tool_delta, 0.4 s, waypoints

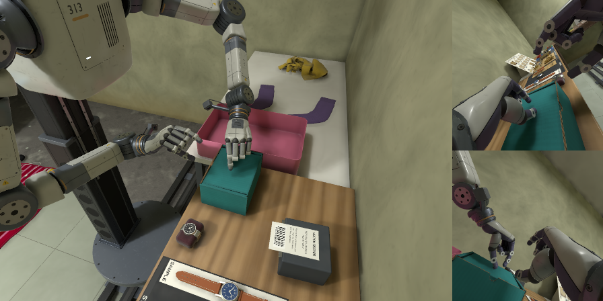R -88 484 552, 90 34 -28, 32 -94 -10, 42, tips 15 7 125, 15 86 126, 7 44 74, -10 40 66, -21 39 59. L 19 535 541, -4 87 -50, 6 50 86, 6, tips 18 -31 125, 16 -61 125, 6 -43 75, -10 -40 66, -21 -39 60. Base. Camera 1443, 0 66 75, 100 -1 0

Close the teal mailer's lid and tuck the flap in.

R485515495500500500501t500500499i500500500m500500500r500500500l500500500 L498503505500500502504t495504500i499499500m500500500r500500500l500500500 B500499500
